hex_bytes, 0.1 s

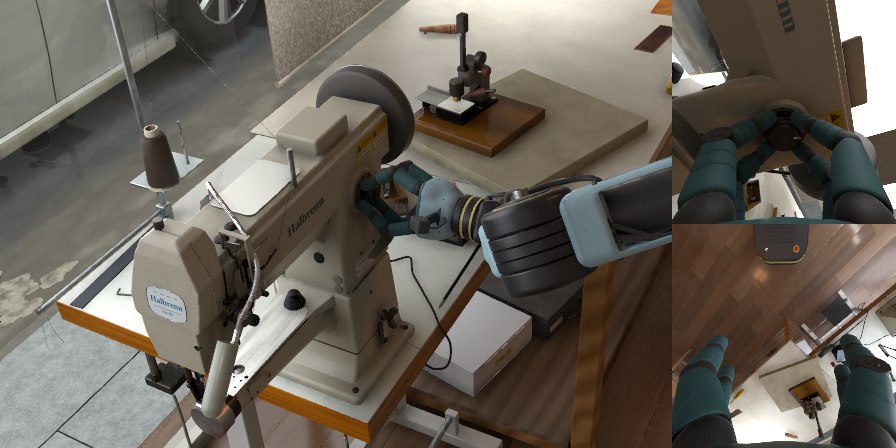R 512 510 1167, 0 100 0, -97 0 -24, 112, tips 19 -66 131, 19 66 131, -19 66 131, -19 -66 131. L -16 712 1054, -85 0 52, 18 -94 30, 13, tips 19 14 130, 19 -15 130, -19 -16 130, -19 16 131. Camera 1782, -6 58 81, 100 10 0

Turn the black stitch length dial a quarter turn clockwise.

8008008008008008000008008008008008008008008008008008008008008008007FC802AA1FFF800800800800800800800800800800800800
